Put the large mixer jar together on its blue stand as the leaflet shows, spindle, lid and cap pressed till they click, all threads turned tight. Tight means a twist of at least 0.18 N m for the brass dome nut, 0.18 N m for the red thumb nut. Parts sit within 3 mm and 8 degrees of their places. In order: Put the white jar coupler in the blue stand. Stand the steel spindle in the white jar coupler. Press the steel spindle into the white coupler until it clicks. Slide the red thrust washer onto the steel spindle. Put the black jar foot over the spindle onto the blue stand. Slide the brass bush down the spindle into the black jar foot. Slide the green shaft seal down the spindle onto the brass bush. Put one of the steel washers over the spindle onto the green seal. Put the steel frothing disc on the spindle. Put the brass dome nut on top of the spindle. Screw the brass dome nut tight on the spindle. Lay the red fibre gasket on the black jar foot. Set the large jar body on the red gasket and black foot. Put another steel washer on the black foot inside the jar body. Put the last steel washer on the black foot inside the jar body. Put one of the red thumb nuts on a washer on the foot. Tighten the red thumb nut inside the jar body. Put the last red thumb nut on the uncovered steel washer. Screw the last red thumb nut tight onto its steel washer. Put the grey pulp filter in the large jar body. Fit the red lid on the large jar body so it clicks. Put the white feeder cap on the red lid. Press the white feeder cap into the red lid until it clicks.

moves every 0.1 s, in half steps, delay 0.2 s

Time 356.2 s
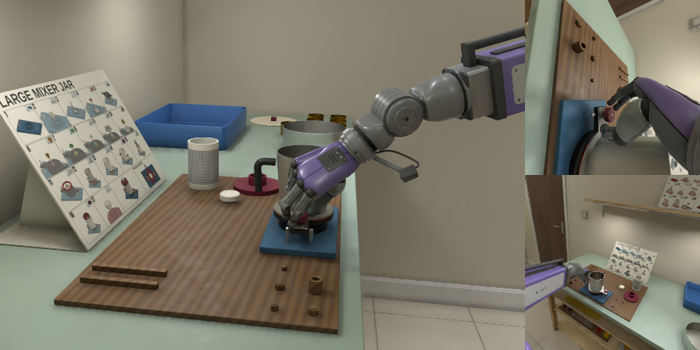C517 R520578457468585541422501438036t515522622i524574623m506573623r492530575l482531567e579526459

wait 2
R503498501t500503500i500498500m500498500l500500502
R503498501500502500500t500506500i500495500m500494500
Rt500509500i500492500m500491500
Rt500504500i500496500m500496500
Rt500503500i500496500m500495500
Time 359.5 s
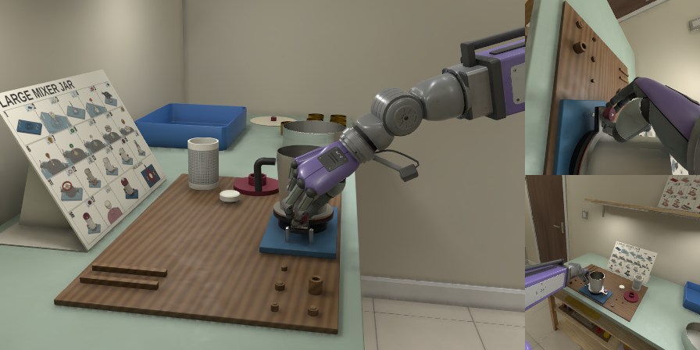C517 R520578457468586540422500437021t516530621i524567623m506566623r492529570l484530560e580526460

R499500498499550498500r500500496
R495498498500566500500t500510497
R493496499501586502500t501512496i499494499m500492497r500500497
R489496500501604502500t502514496i499493499m500491497r500500497
R488496503503608501500t502515495
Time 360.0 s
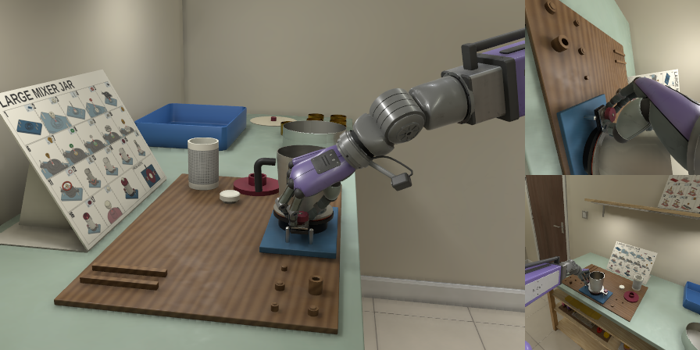C517 R520579457487586549404501472021t514530621i524567623m506566623r492529565l483531557e577526451

R491496504503596501500t502511497i499494499m499493498r500500498
R496496502503556501500t500504499i500498499m500498499r499500500
R501496502502510499500t499500500i500501500m500501500r500500501
R507496501502460499500t500499500
R509498500500422500500i500501500m500501500
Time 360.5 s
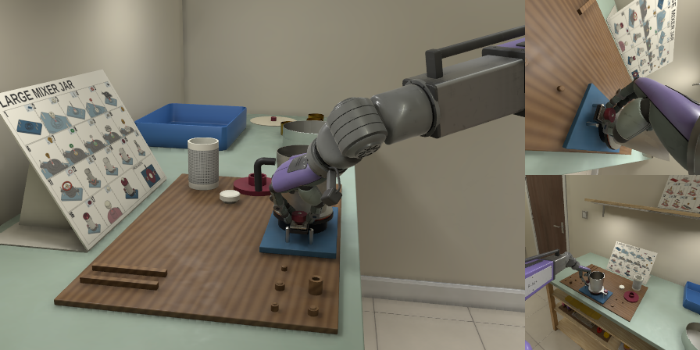C517 R519578457522586546410500544021t515530621i524566623m506566623r492529564l483531557e557528433

R512498501500402500500t500499500i500501500m500501500
R512498503500396500500t501502500i499499500m500498499r499503512l499501513
R512498503498408501500t501509498i499495499m500494498r499502510l499501512
R509498505498424501500t502516495i499492498m499491497r499501503l500500505
R505496507498438501500t501517494i499491498m499490497r500499496l501500496
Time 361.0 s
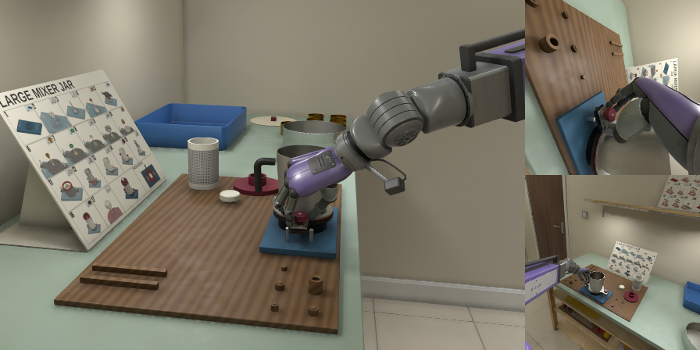C517 R520578457486586550405502469024t515529622i524568623m507568623r492530572l483531563e574527447

R502496505497462503500l502500496
Rr500499496l502500496
Rt500513496i499494499m500492497r500499496l501500496
Rt500510497i499495499m500494498r500499496
Rr500499496l500500497
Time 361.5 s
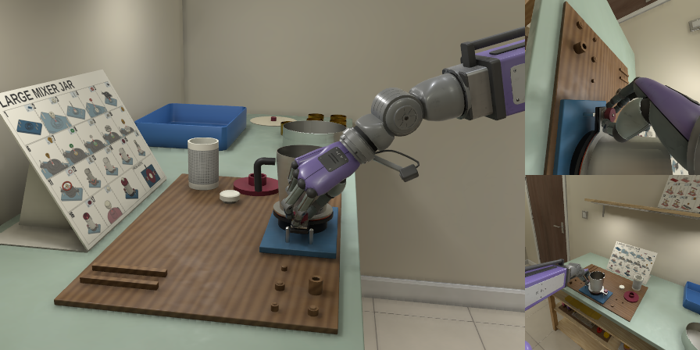C517 R520578457468586540422500437021t516531621i524567622m506567623r492529571l483531562e580526460

R501498502500504500500r500500496l500500498
R500498500499526498500t499510497r500500496
R497500499499552498500
R495498498500568500500
R491496500503586501500r500501497l501500500
R490498502503602501500t501512496i500494499m500492497
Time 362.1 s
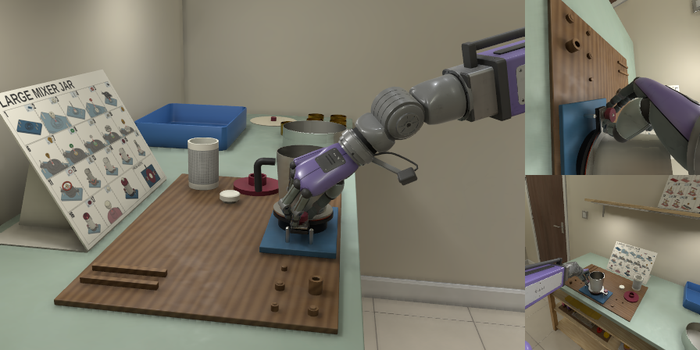C517 R520579457477586545412501453021t514530621i523567623m506567623r492528565l483531557e578526455

R490496502501606502500t501510497i500495499m500493497
R491496504501594502500t501508497i500496499m500494498r500500499
R495498504503556501500t500503499i499499500m500498500r499500500
R502498504502508499500t500501500i499501500m500501500r500500501l500500501
R507498501499460498500t500501500i499502500
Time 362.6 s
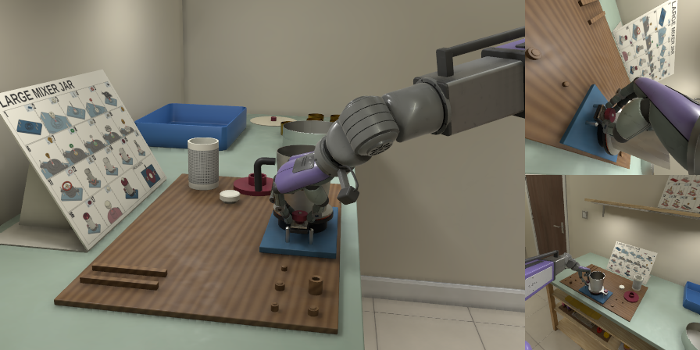C517 R519578457519586547408500538022t515530621i524566622m507567623r492529564l483531556e559527434

R512500501499422498500t500500499i500502500m500501500
R513500501500400500500t500500499m500502500r500500499
R512500503498394501500t500497500i500503500m500504500
R511498504498408501500t500496500i500504500m499505500
R509496505496424502500i500503500m499503500
